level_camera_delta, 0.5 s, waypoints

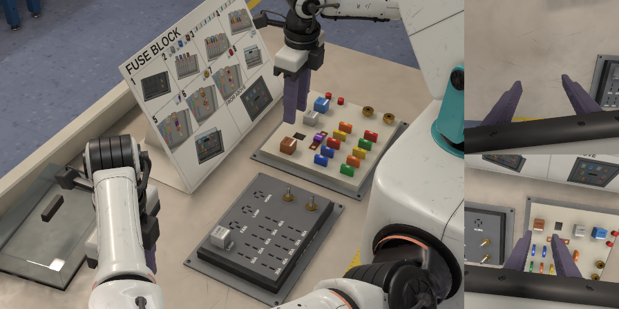R 128 848 1099, -1 100 -1, 51 1 86, 40. L -146 807 612, 0 100 0, 33 -1 94, 80. Base. Camera 953, 0 66 75, 100 0 0

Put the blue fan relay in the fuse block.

R567503624501500499500 L500500500500500500500 B500500500
